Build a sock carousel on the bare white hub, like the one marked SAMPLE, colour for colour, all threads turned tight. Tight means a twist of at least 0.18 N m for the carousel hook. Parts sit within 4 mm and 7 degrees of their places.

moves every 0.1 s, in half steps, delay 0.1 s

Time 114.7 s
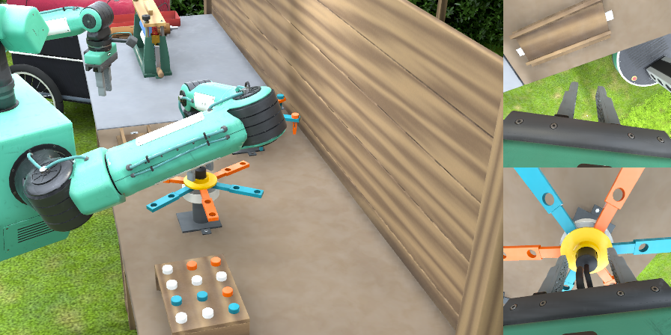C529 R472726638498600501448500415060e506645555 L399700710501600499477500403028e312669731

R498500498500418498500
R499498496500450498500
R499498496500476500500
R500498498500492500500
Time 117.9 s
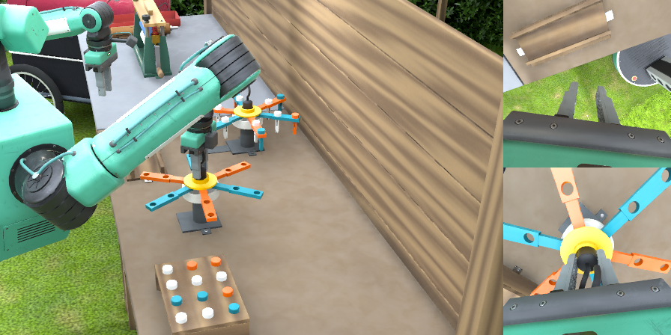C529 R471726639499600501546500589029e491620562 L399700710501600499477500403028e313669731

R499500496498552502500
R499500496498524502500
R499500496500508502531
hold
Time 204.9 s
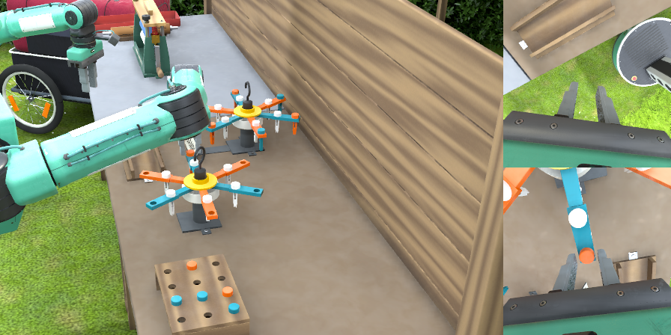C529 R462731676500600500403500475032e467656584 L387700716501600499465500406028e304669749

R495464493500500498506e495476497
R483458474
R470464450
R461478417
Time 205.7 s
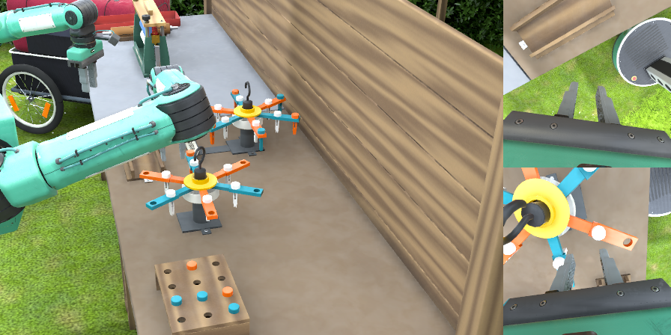C529 R452723649500600501403501474038e471646562 L387700716501600499465500406028e304669749

R500500367
R508500364498498500500
R517500364e494508365
R522500366e482510361
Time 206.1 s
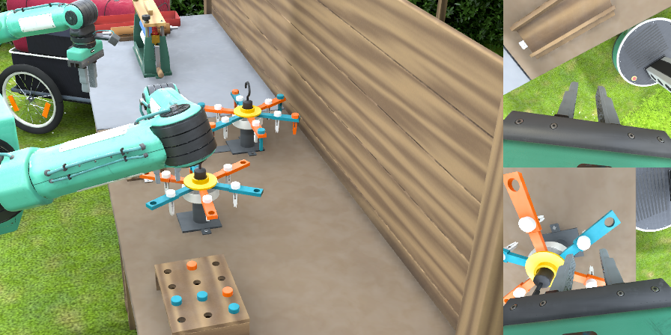C529 R453723620501600501404501474038e473645535 L387700716501600499465500406028e304670749

R526500367
R530500369
R534500368
R538500369498498500500e441540363
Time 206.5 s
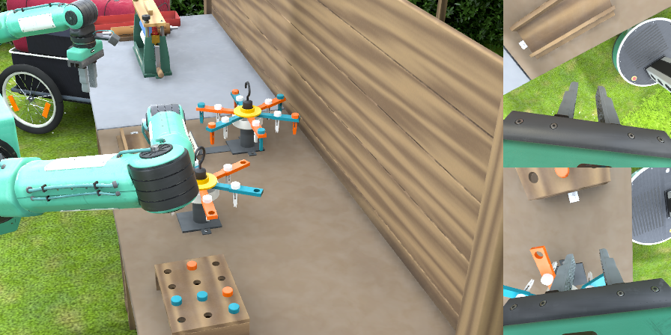C529 R459723592500600501404500473038e468650504 L387700716501600499465500406028e304670749

R542500370e432544376
R545498373e426554383
R547500373e424560401
R549504374e421558412
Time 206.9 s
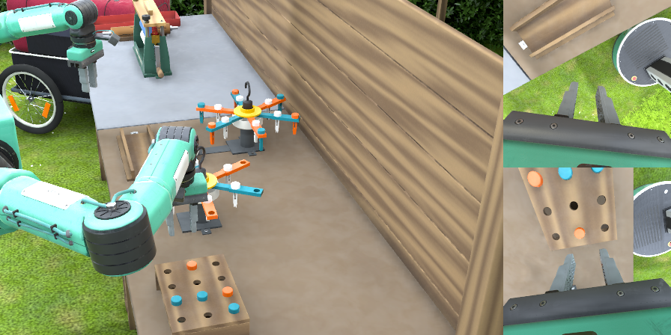C529 R468722565500600501404500472038e453660476 L387700716501600499465500406028e304670749

R548512380498498500500
R540538405
R532566431
R519582463
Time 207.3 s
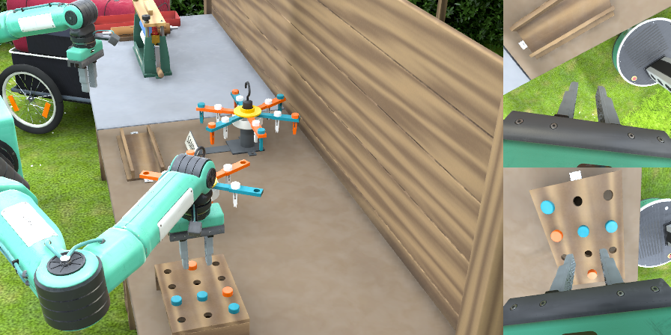C529 R477729543500600501404500471038e437673460 L387700716501600500465500406028e304669749

R505582487
R500562498
R500534500
R498514498
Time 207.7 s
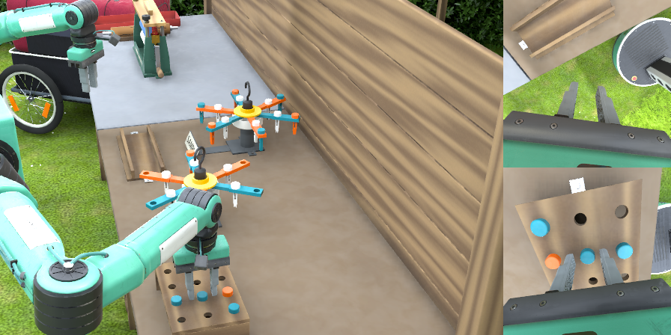C529 R479744540500600500404500471038e436676458 L388700716500600499465500406028e304669749

hold
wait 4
R498498502
hold
hold
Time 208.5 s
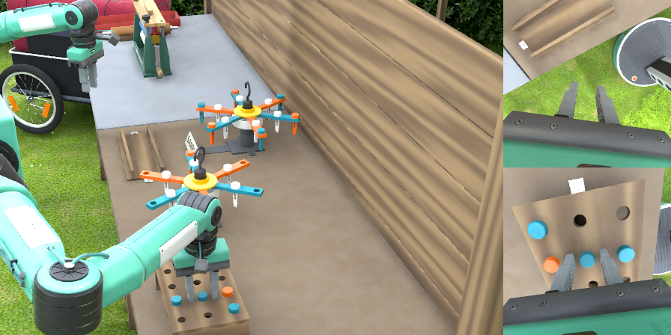C529 R479745540500600500404500472038e436676458 L387700716501600500465500406028e304669749

hold
R498498500500500500462
hold
hold
hold
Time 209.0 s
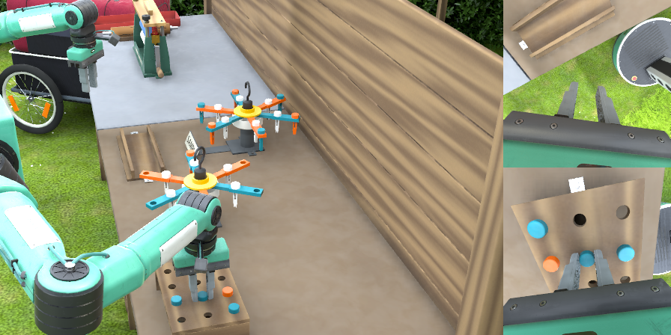C529 R479745540500600500404500472021e436676458 L387700716501600500465500406028e304669749

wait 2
R498482500
R498460500
R496430499
R496404499
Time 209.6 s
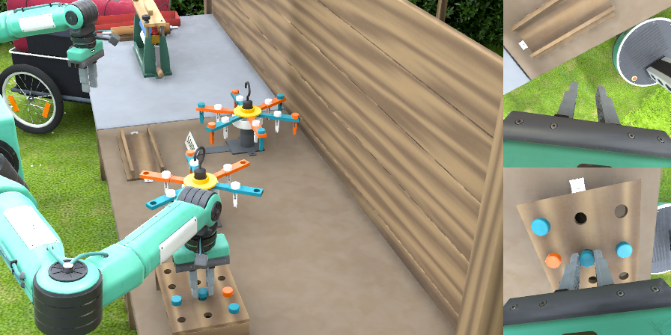C529 R479741540500600500404500472021e435676458 L387700716500600500465500406028e304669749

R495390505500498500500
R490392518500496500500
R478416550498486500500e538458529
R464446584498476500500e558442550
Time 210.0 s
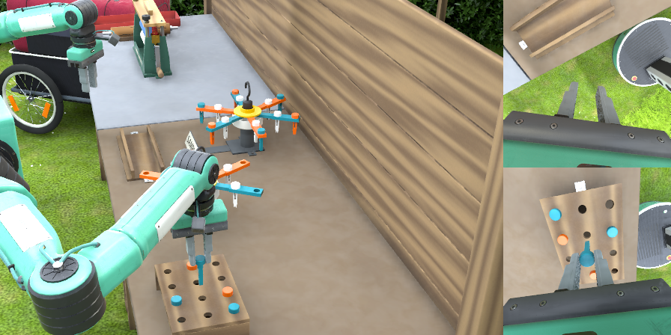C529 R478719542500600501405501470021e436674459 L387700716501600500465500406028e304669749

R455472609500472500500e568432569
R450492620500468500500e574432582
R449500626502466500500e576436599
R447500625502466500500e571436611
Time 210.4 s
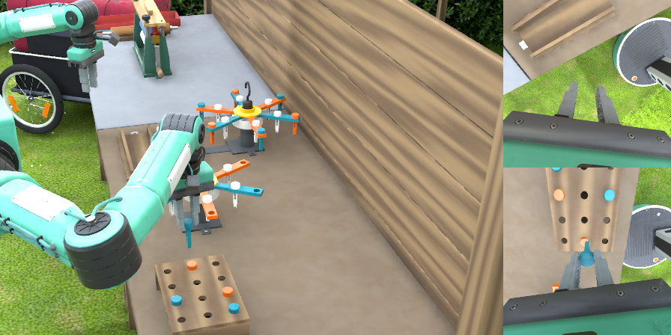C529 R470712563501600499413500452021e450660473 L387700716500600500465500406028e304670749

R447500625502466500500
R447500625502466500500
R449500626502466500500e553462637
R449500626502468500500e541464643
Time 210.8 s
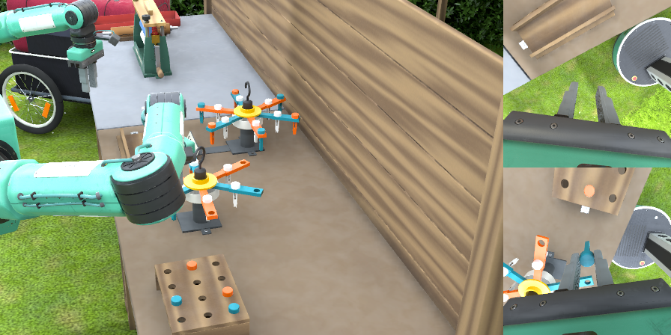C529 R459712590501600500428500431021e464647498 L387700716500600500465500406028e304669749

R449500626502466500500e533474645
R449500626502466500500e522482645
R449498626502466500500e512488644
R449500624502466500500e503494642
